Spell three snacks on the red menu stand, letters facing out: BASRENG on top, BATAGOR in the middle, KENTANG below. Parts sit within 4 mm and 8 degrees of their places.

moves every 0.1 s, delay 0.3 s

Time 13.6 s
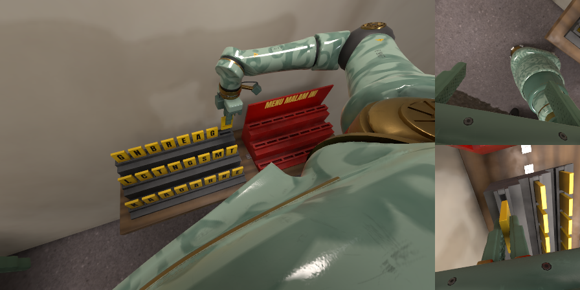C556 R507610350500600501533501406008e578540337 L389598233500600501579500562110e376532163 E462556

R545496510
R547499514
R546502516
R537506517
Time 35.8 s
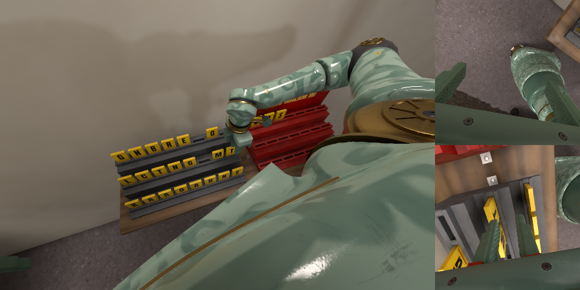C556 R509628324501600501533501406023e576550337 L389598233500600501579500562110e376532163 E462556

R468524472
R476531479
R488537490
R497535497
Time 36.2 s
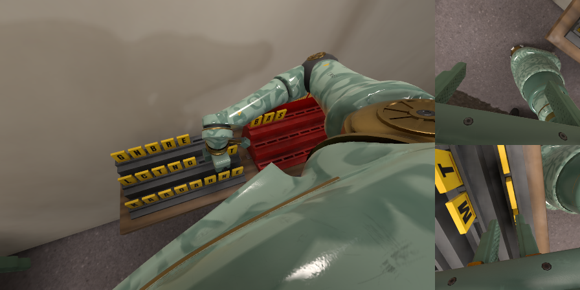C556 R495634312501600501533501406023e560557340 L389598233500600501579500562110e376531163 E462556

R501526500
R501515501
R500506500
hold
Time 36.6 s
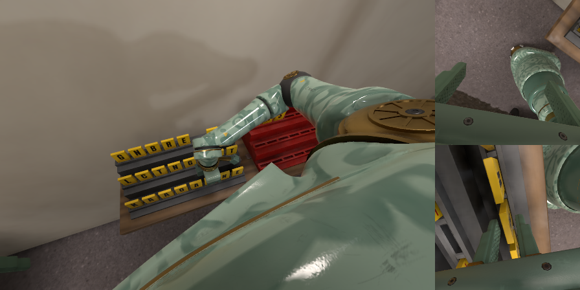C556 R490650307501600501534501406023e550569338 L389598233500600501579500562110e376532163 E462556

hold
R501499500500500500477
hold
R500500500
hold
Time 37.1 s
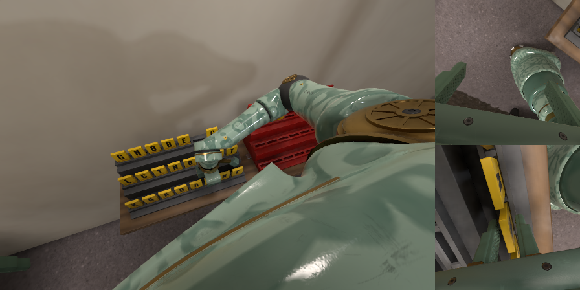C556 R490652307500600501534501406023e550569337 L389598233500600501579500562110e376532163 E462556

R500499500
R500497500
R500494500
R500488500
R501481500
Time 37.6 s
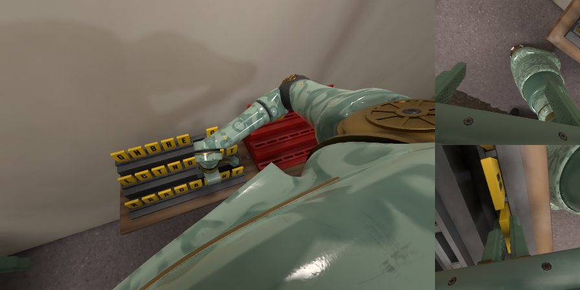C556 R490651307500600501534501406008e550569337 L389598233500600501579500562110e376532163 E462556

R502470497
R503463494
R508466490
R515472490
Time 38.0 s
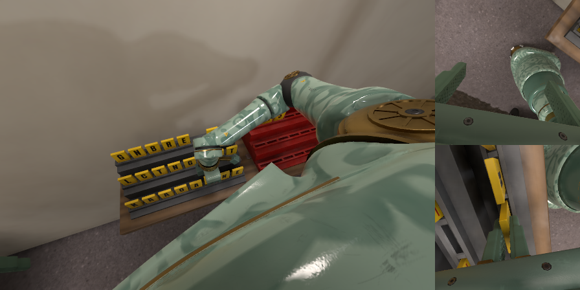C556 R490645307500600501534501406008e551565339 L389598233500600501579500562110e376532163 E462556

R526479503
R535483518
R540486528
R542487532
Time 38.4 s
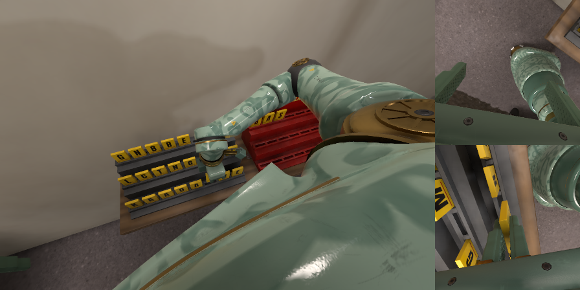C556 R495631304500600501534501406008e558558341 L389598233500600501579500562110e376532163 E462556

R542488533
R542488533
R542488534
R542488534
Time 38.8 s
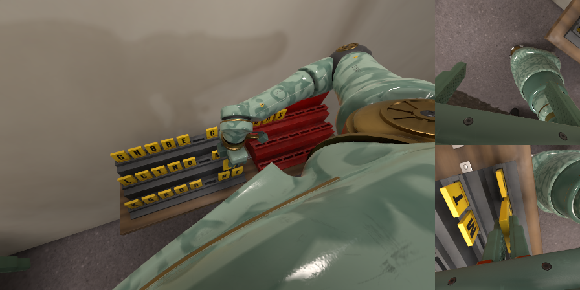C556 R512625316500600500533500406008e582547334 L389598233500600501579500562110e376532163 E462556

R542487533
R542488533501500499500
R542488534
R542488533
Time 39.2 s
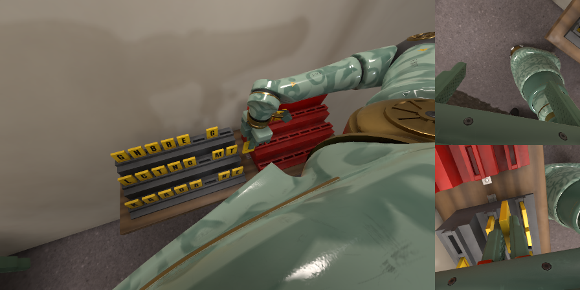C556 R531619331500600500533500406008e601539321 L389598233500600501579500562110e376532163 E462556

R542487533
R542487533e512498483
R542488533
R542489533
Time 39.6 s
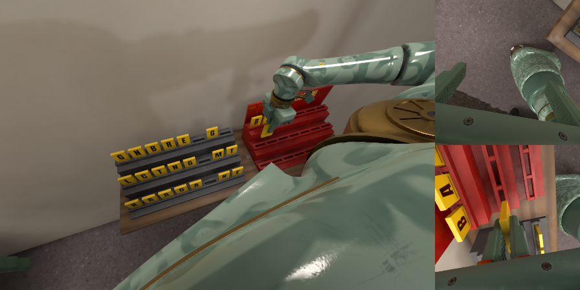C556 R550614346501600500533500406008e609534310 L389598233500600501579500562110e376532163 E462556

R542489534
R539491534
R530498532
R519508528
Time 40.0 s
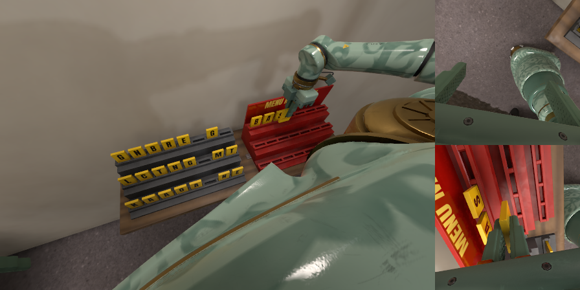C556 R569609361501600500533500406008e612533306 L389598233500600501579500562110e376532163 E462556

R507522522
R499532515
R497530507
R498522501
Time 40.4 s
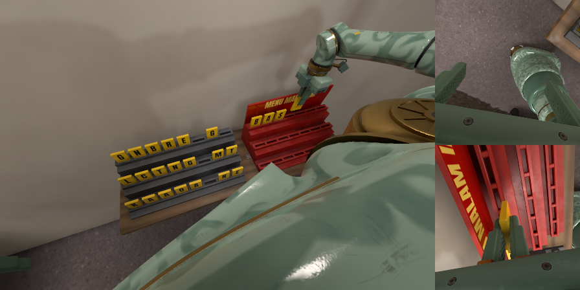C556 R581610374501600500533499406008e608535311 L389598233500600501579500562110e376532163 E462556

R499511499
R499503499500500501500
hold
hold
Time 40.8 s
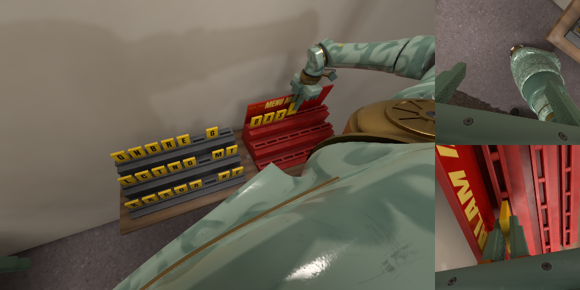C556 R580621376502600500533499406008e605536315 L389598233500600501579500562110e376532163 E462556

R499503499
R499507499500500499500
R500510499
R500511500
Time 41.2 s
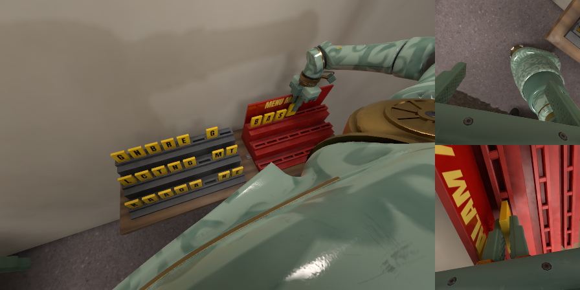C556 R580622377501600500533500406008e605536315 L389598233500600501579500562110e376532163 E462556

R500509500
R500506500
hold
hold
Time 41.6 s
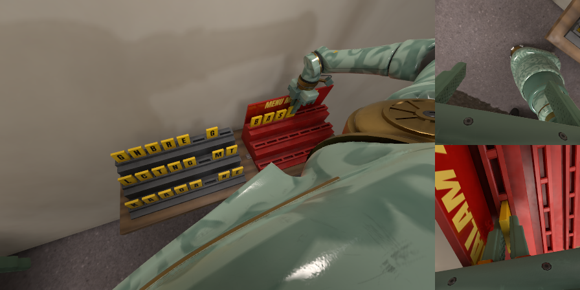C556 R580626376502600500533499406008e604537317 L389598233500600501579500562110e376532163 E462556

hold
R500500500
hold
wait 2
R500500500500500500515
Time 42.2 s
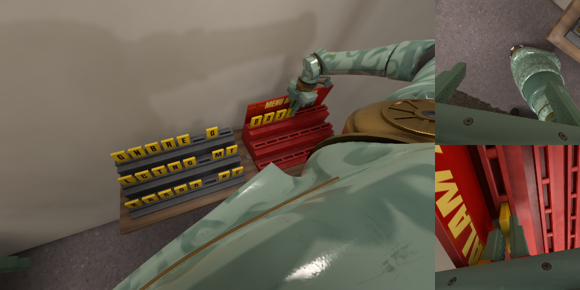C556 R580627376502600500533499406008e604538317 L389598233500600501579500562110e376532163 E462556

hold
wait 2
R500496500
R500489500
R500479499
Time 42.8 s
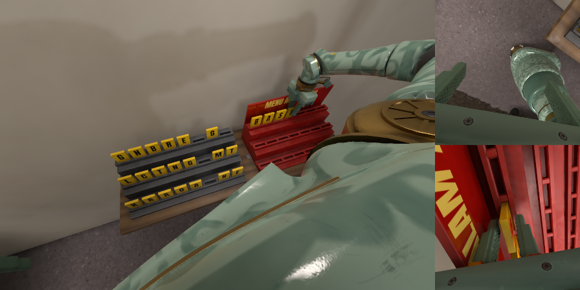C556 R580627376502600500533499406023e604538317 L389598233500600501579500562110e376532163 E462556

R499470497
R494468492
R483478484500499500500
R474491475
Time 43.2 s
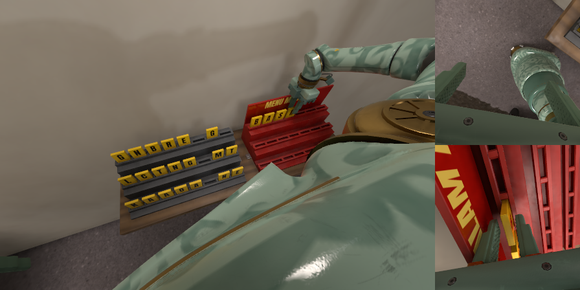C556 R580620376502600500533500406023e606536314 L389598233500600501579500562110e376532163 E462556

R468503469
R464511465
R463514463
R463515464
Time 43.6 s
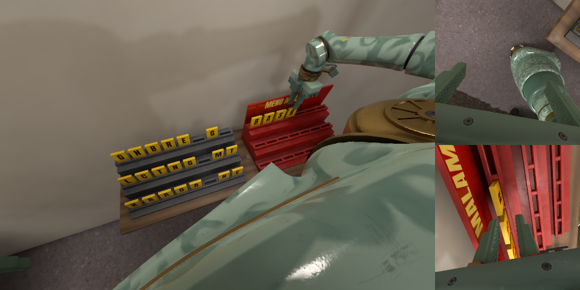C556 R571613368502600501534500406023e609534311 L389598233500600501579500562110e376532163 E462556

R462515464
R463514464
R463514464
R464514464
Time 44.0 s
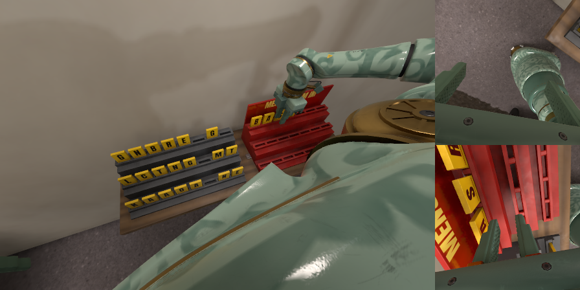C556 R555619353502600501534500406023e607535313 L389598233500600501579500562110e376532163 E462556

R464514464
R463514464
R464515464e471519524
R466519466500501501500e468519524
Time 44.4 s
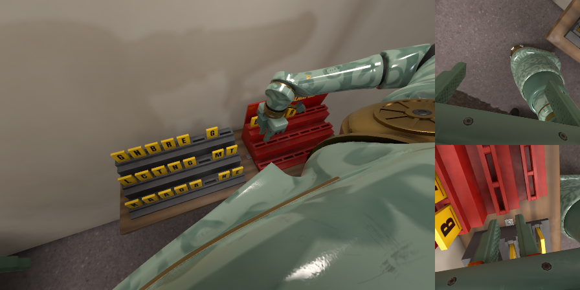C556 R538625337501600501534500406023e600540321 L389598233500600501579500562110e376532163 E462556

R469524470
R476531476
R487537487
R496536496
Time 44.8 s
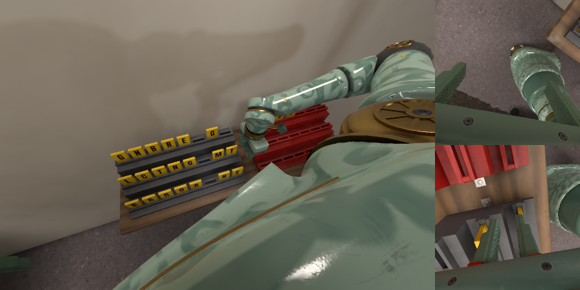C556 R523633322501600501534501406023e586550332 L389598233500600501579500562110e376532163 E462556

R500527499
R501517500
R501507500
R500501500
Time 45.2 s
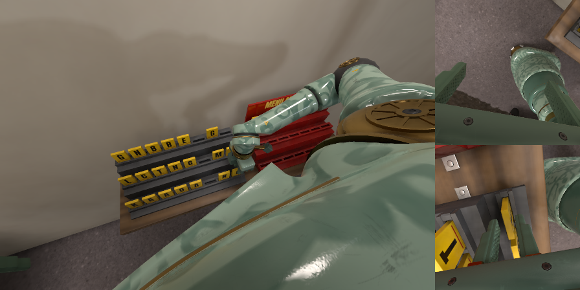C556 R517649317501600501534501406023e578559333 L389598233500600501579500562110e376532163 E462556

hold
hold
R500499500500500500477
hold
R500500500
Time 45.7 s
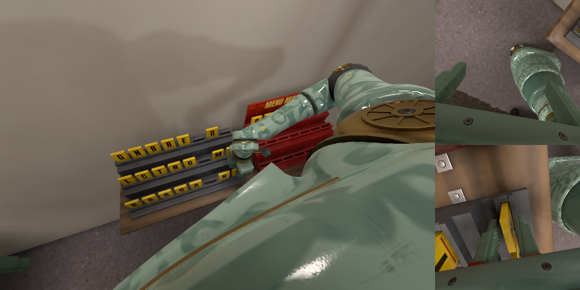C556 R517652317500600501534501406023e578560333 L389598233500600501579500562110e376532163 E462556

hold
R500499500
R500497500
R501492500
R501486500
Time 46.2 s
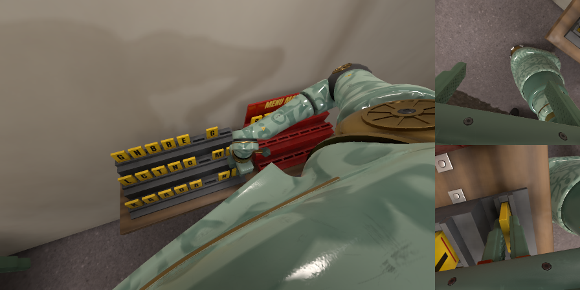C556 R517652317500600501534501406008e578560333 L389598233500600501579500562110e376532163 E462556

R500478498
R501468496
R504463493
R510467489
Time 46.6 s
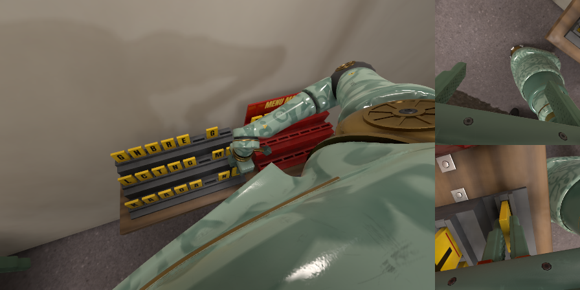C556 R518648317500600501534501406008e579558333 L389598233500600501579500562110e376532163 E462556

R517474493
R527480508
R535483522
R538485531
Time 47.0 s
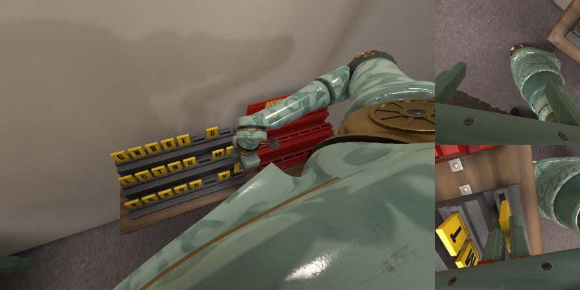C556 R520634314500600501533501406008e584552332 L389598233500600501579500562110e376532163 E462556

R540486534
R540486535
R540486535
R540487535e518490474
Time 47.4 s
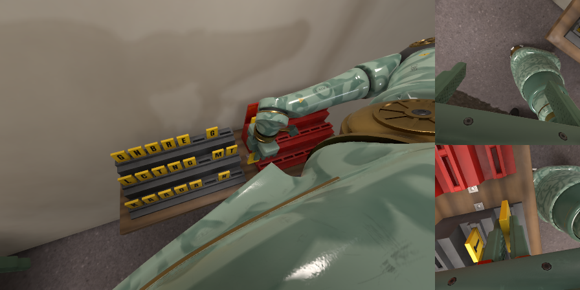C556 R536625323500600501533501406008e603538318 L389598233500600501579500562110e376532163 E462556

R540486536
R539486535500499499500
R540486535
R540486535
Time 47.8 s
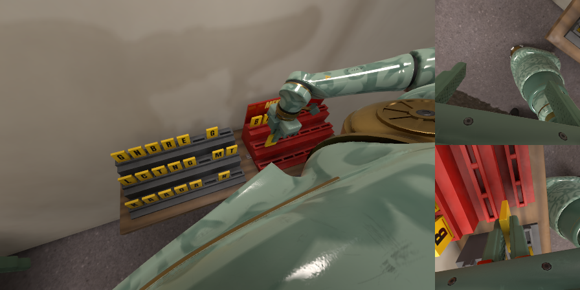C556 R554619339500600500533500406008e612533306 L389598233500600501579500562110e376532163 E462556

R540486535
R540487535e500501500
R540487535e499503502
R539488535
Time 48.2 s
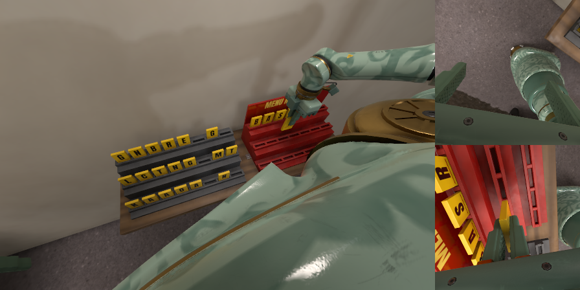C556 R571613355501600500534500406008e613530302 L389598233500600501579500562110e376532163 E462556

R534492534
R525500532
R514512528501500500500
R504526520
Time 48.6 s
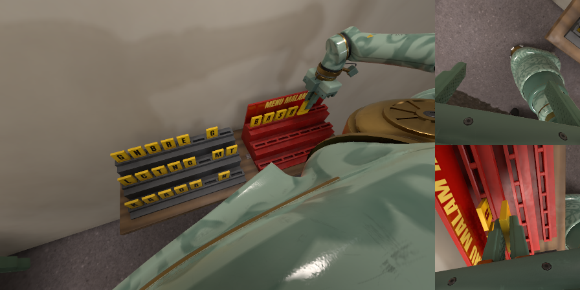C556 R589608370501600499533499406008e612531306 L389598233500600501579500562110e376532163 E462556

R498532512
R497528505
R498519501
R499508499
